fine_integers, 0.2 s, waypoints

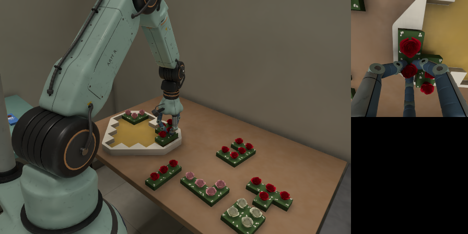R 457 133 886, -1 0 -100, 43 90 0, 13, tips 0 -13 145, 12 7 145, -15 8 145. Base. Camera -179 -437 1421, 67 57 -48, 66 -75 3
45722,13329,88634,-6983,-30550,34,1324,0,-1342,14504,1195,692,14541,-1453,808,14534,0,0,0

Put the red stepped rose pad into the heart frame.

45742,13338,88193,-6987,-30548,28,0,0,-589,14132,12,268,13944,-261,110,13924,-7,1,1
